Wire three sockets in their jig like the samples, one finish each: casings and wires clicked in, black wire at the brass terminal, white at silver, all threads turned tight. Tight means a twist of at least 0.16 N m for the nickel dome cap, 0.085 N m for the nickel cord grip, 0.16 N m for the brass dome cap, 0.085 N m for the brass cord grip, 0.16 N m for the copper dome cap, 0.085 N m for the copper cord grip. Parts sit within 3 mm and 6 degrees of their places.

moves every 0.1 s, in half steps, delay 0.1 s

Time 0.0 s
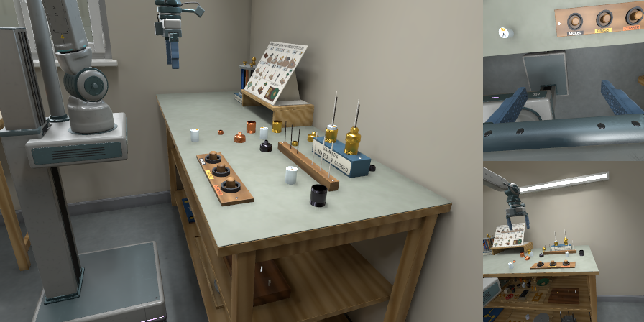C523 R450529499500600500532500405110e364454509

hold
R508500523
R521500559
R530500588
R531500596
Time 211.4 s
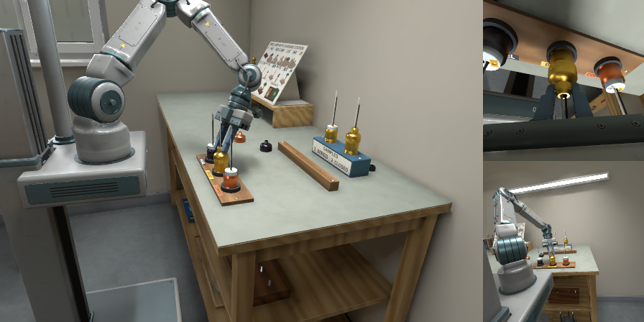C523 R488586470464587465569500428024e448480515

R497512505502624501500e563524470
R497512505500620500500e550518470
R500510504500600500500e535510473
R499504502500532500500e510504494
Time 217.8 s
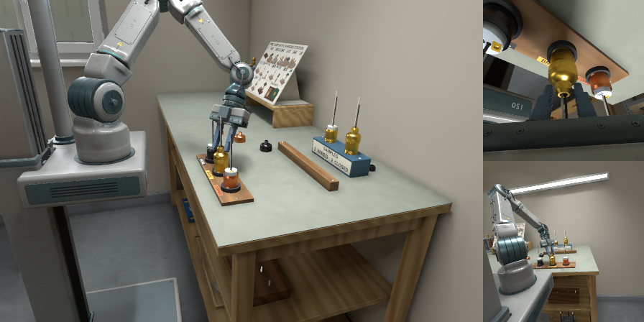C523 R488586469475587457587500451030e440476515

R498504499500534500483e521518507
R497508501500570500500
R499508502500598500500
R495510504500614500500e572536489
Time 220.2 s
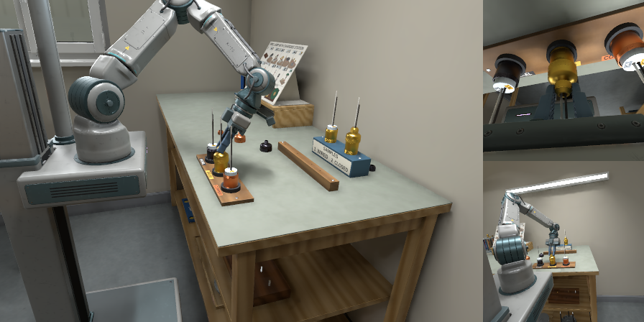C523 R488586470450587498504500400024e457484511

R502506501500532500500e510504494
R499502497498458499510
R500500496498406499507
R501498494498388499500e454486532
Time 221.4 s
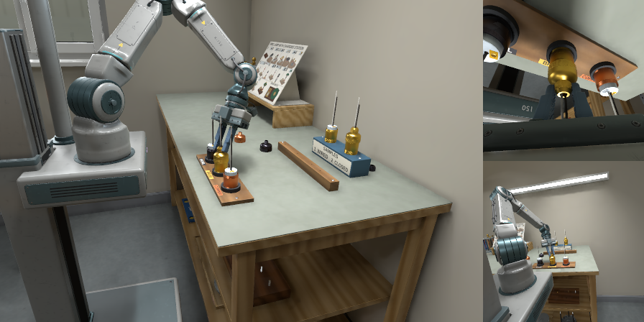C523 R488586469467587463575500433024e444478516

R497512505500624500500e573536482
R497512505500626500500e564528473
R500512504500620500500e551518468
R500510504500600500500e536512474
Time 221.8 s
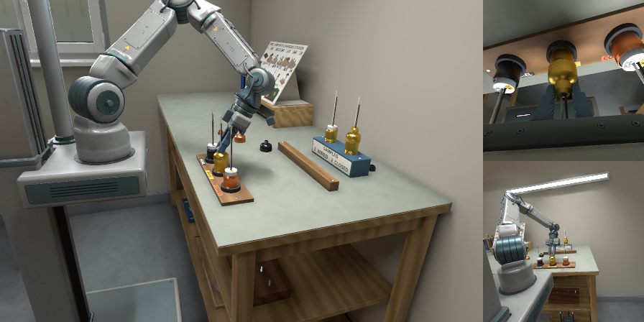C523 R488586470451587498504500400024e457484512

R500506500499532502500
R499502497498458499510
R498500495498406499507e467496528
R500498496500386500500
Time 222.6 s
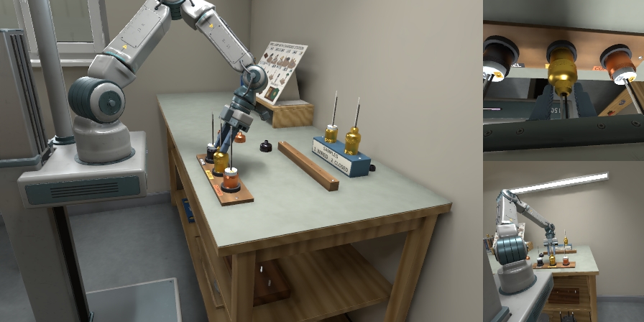C523 R488586470459587472556500417031e448480515

R502504501500474500500e484494505
R499508502500544500500
R496510503500596500500
R497510505500616500500e574538489
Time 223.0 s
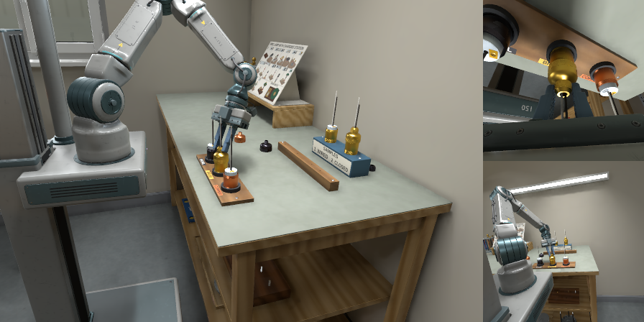C523 R488586469467587462575500434024e444478516

R497512505500624500500e570536483
R499512506500626500500e563528475
R500512504500620500500e550518470
R503510504500600500500e536510474
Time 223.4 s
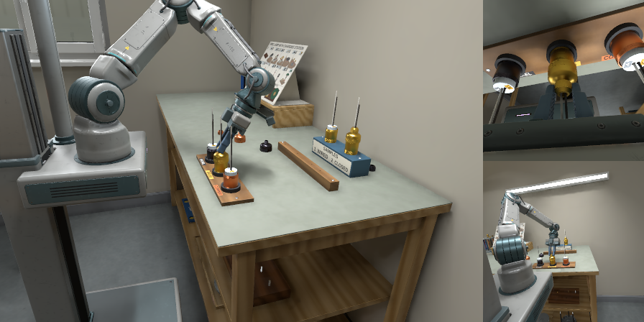C523 R488586470450587498504500400024e457484511

R502506501500532500500e511506492
R501502498498458499510
R500500496498406499507
R501498494498388499500e454486532
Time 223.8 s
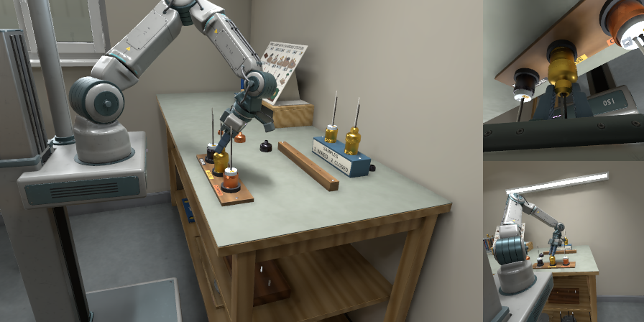C523 R488586471451587511479500402034e459485509

R501496494498380499500
R502500496498380499500e431474527
R504500497500390500500
R504502497500412500482
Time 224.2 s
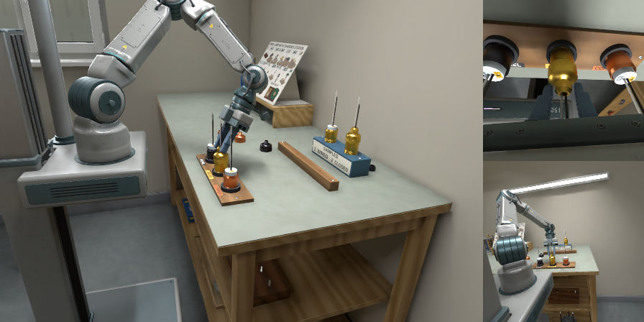C523 R488586470456587476548500412032e448480515

R501504498500476500500e484494505
R497508501500544500500
R496510503500594500500
R495510504500616500500e574538489
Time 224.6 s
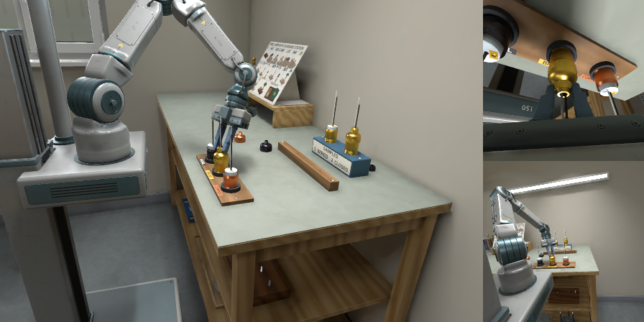C523 R488586469470587460579500439024e444479516

R497512505500624500500e573536482
R497512505500626500500e564528473
R500512504500620500500e551518468
R500510504500600500500e535510473
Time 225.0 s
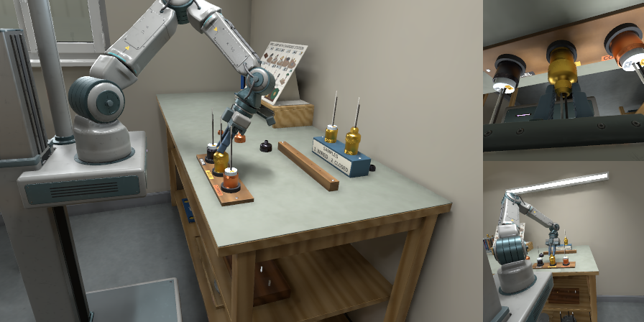C523 R488586470450587498504500400024e457484512

R500508500500532500500e512506495
R499504497498458499510e488500514
R498500495498406499506
R500498496500388500500e452486531
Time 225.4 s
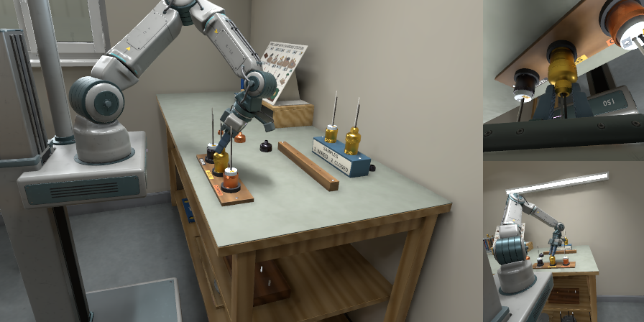C523 R488586471452587511479500402034e459484509

R503496495500380500500
R502500496498380499500e431474527
R504500497499390497500
R502500496500406500500
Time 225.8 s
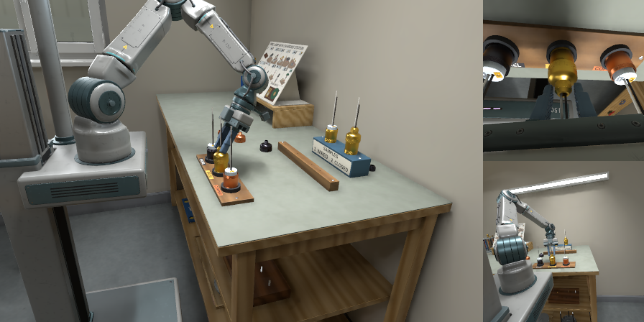C523 R488586470459587472557500418030e448480515

R504500497500442500500
hold
R500500500
R500500500500500500500e496504507
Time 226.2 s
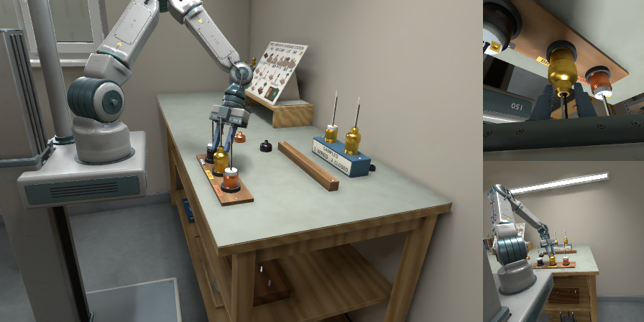C523 R488586469476587457587500451030e440476515

hold
hold
hold
hold
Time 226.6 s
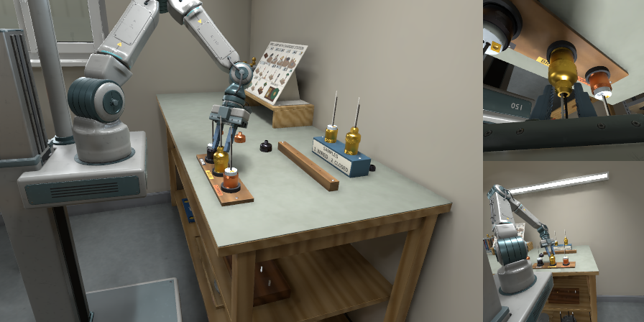C523 R488586469476587457587500451030e440476516

hold
R498500499
hold
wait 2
R500504500500534500483
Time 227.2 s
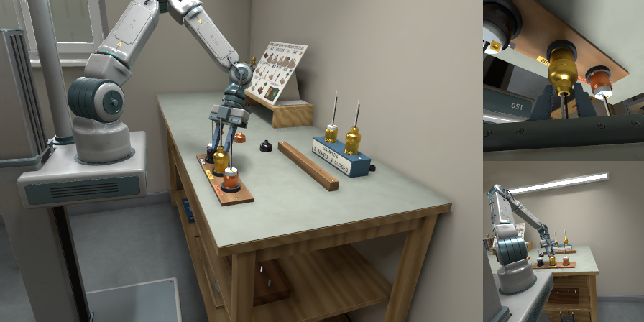C523 R488586469476587457587500451030e440476516

R499508502499570502500
R498510504499600502500
R498512504500614500500e574540489
R500512504500622500500e570536483
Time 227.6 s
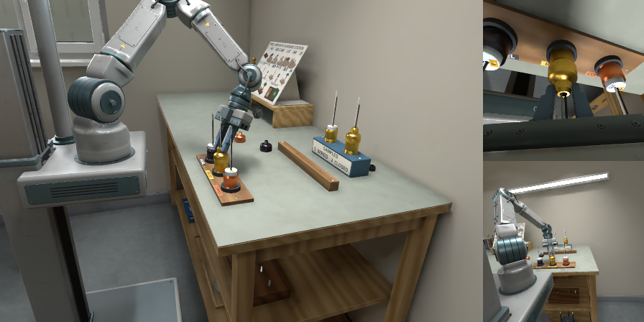C523 R488586470460586469561500421024e448480515

R500512504500622500500e562528474
R502512505498616499500e547516471
R503512504498596499500e534508475
R503508499498528499500e510504494
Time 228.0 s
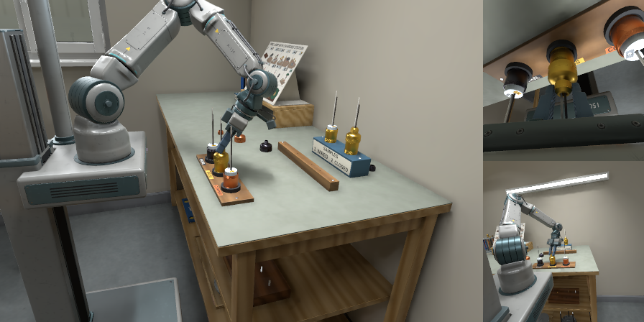C523 R488586471450586505492501400024e460485510

R502504496498456499510e485500515
R501502494499404497506
R501498494499384497500e451484533
R501496494499378497500
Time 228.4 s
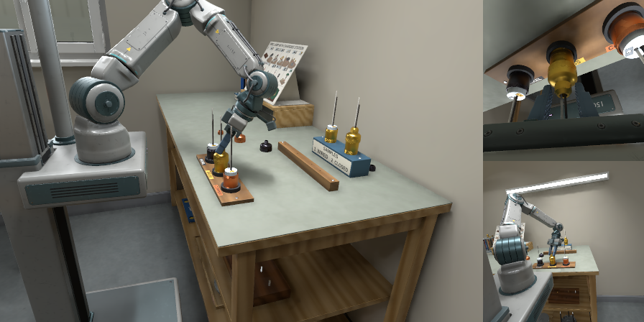C523 R488586470450586502496500400030e458485510

R502498496498380499500e431474527
R504500497500388500500
R502500496500410500485
R501504498500474500500e484494505
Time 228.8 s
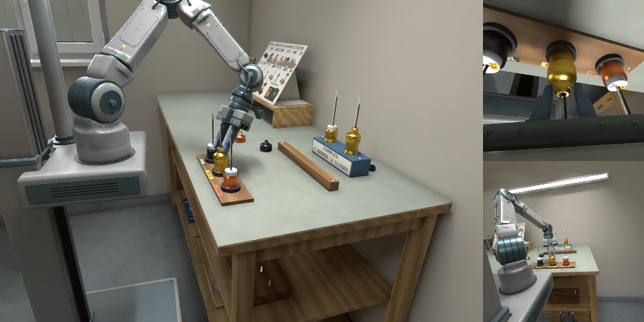C523 R488586469462587468564500423030e445479516

R498508499500544500500
R497510501499594502500
R496510503500616500500e574540489
R498512504500624500500e573536482
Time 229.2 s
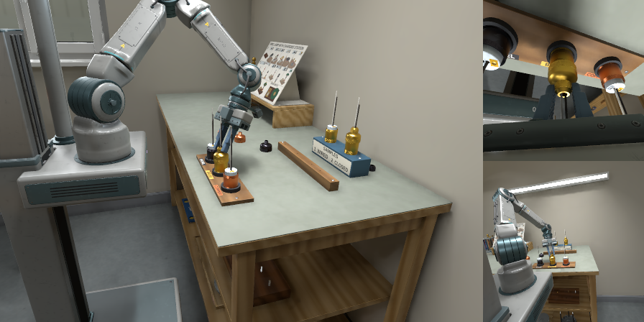C523 R488586470461587469562500422024e448480515

R500512504500626500500e564526473
R500510504500620500500e551518468
R503510504497606501500e535510473
R502506501497570501500e520506484
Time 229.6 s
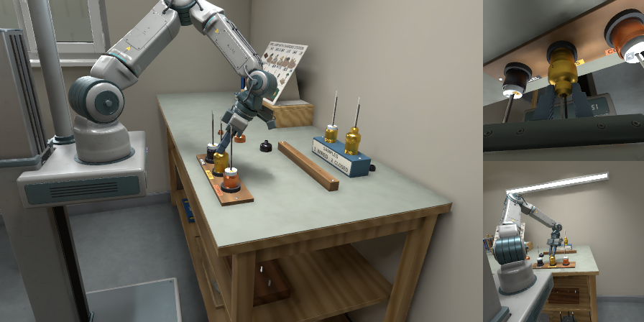C523 R488586471451587508485501401025e460485510

R502506501500534500500
hold
hold
R501500498
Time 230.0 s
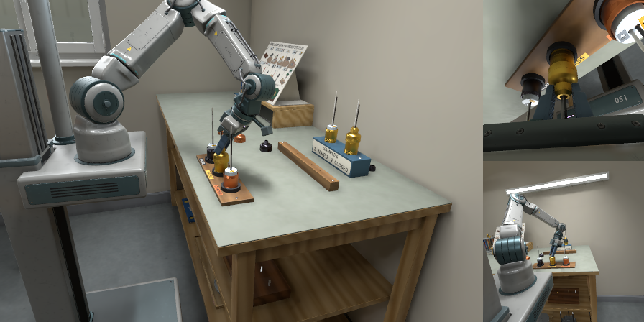C523 R488587471455586522456501410024e462485507

R501496498498498499500
R501496498498472499500
R500496496500442500510
R500494496500418500507e475496525
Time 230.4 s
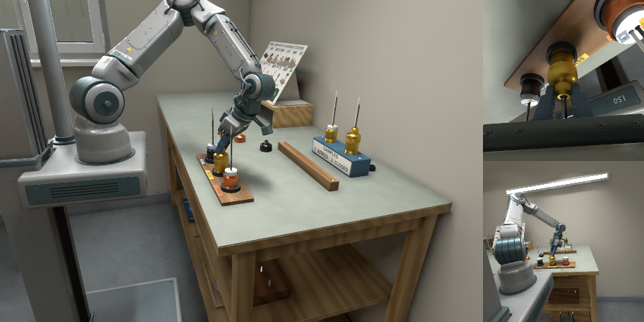C523 R488587471454587519462500408024e461485508

R500494496500408500500
R501498498498410499500
R501500498500428500483e464490521
R501504498500480500500
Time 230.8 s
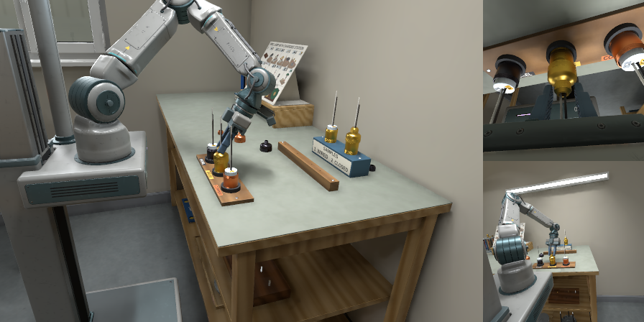C523 R488586470451587489521500402031e455483513

R500508500500536500500
R499510502500576500500
R499510502500594500500e542516477
R501512503500596500500e537516477
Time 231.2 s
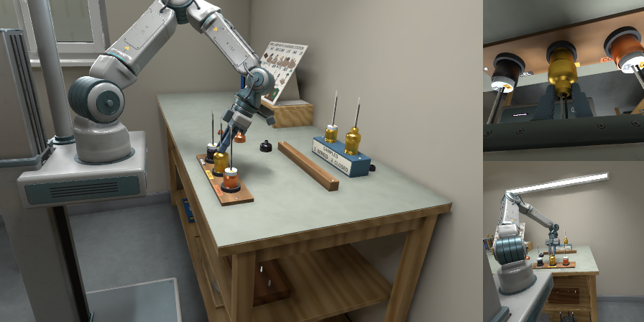C523 R488586470450587494511500401024e456484512

R501510503500588500500e529510479
R501508503497558501500
hold
R500506500498508499500
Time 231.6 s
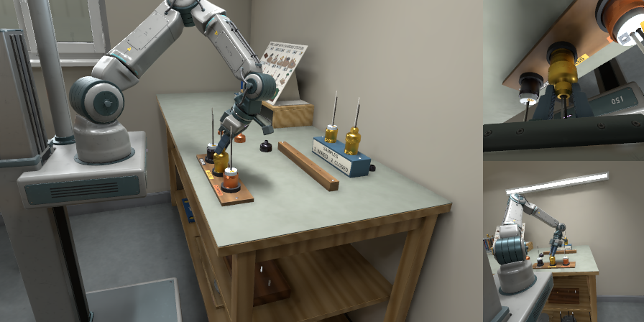C523 R488587471455587521458500409025e462485508

hold
hold
R500502500
R500498500500498500500
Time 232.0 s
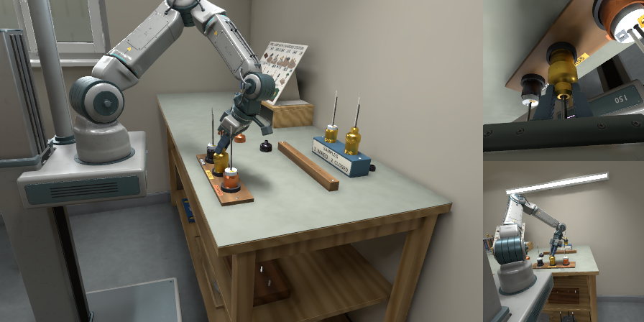C523 R488587471455587522456500410024e462485508

R499496497500472500500
R499496497500442500510
R498496495500418500507e474496523
R500494496500408500500
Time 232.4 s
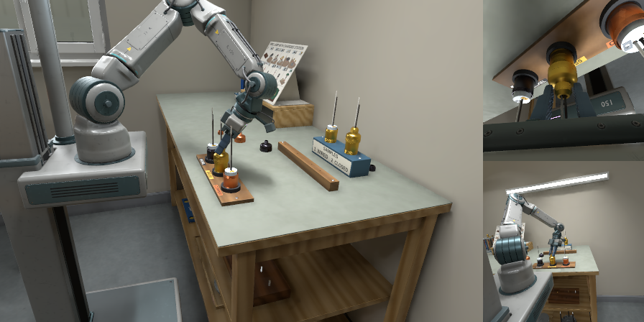C523 R488586471451587509481500402034e460485509

R502498496500410500500
R501500498500428500483e465488520
R499504497500480500500
R498508499500536500500
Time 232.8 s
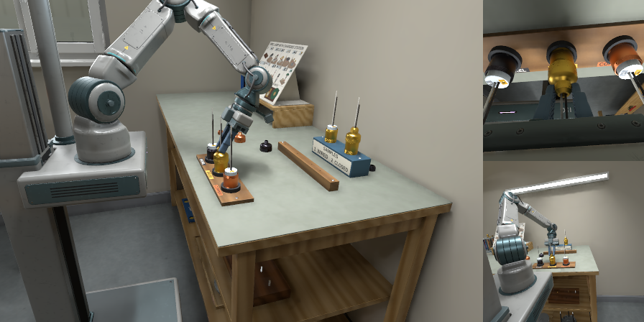C523 R488586470453587482535500407024e453483513

R499510502500576500500e541518483
R499512502500594500500e543518480
R500512504500596500500e539514478
R501510503500588500500e529508479
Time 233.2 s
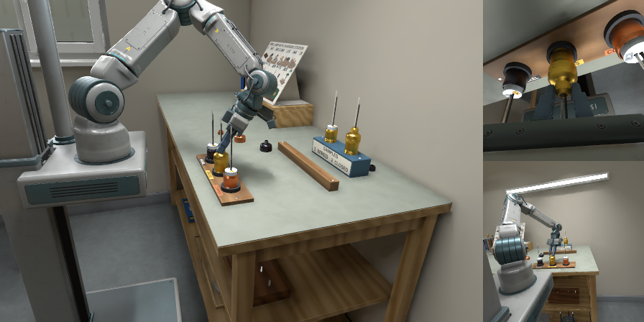C523 R488586471451587507487500401025e458485511

R501508503497558501500e516506486
Re507504495
R500506500498508499500
hold
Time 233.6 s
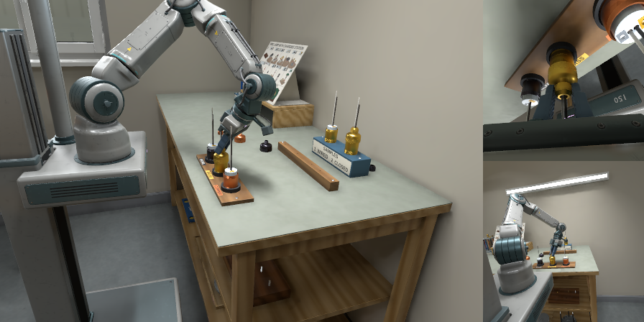C523 R488587471455587521457500410024e462485508

R500506500500504500500
R500504500
R500500500
R498498499500484500500
R499498497500448500500e485500515
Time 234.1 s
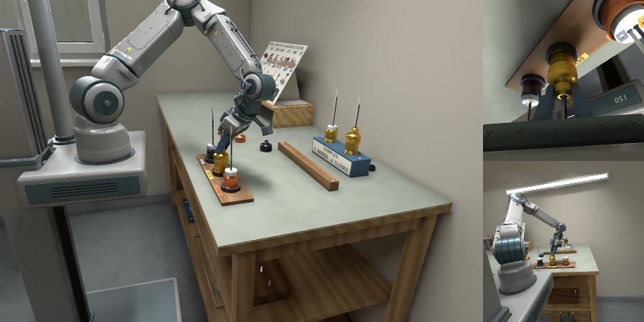C523 R488587471455587522457500410024e462485508

R498496495500412500510
R498494495500390500507e458490532
R501494494501382498500
R502500496501378498500e435476529
